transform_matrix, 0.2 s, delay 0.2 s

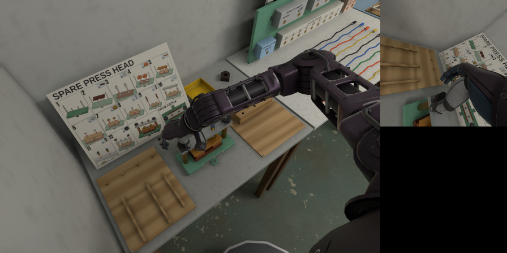R 474 -223 133, 0 0 -100, 96 28 0, 53, tips 12 2 104, 20 68 105, 5 68 105, -8 34 55, -18 33 48. Base. Camera 245 63 741, 30 -50 -81, -90 -44 -6
matrix: -0.278 0.961 0.000 0.474 0.961 0.278 0.002 -0.223 0.001 0.001 -1.000 0.133; gripper: 0.053; thumb: 0.012 0.002 0.104; index: 0.020 0.068 0.105; middle: 0.005 0.068 0.105; ring: -0.008 0.034 0.055; little: -0.018 0.033 0.048
base: 0.000 0.000 0.000

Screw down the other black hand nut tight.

matrix: -0.278 0.961 0.001 0.499 0.961 0.278 0.002 -0.226 0.002 0.002 -1.000 0.133; gripper: 0.038; thumb: 0.012 0.018 0.104; index: 0.020 0.067 0.105; ring: -0.008 0.034 0.056; little: -0.018 0.033 0.049
base: 0.000 0.000 0.001
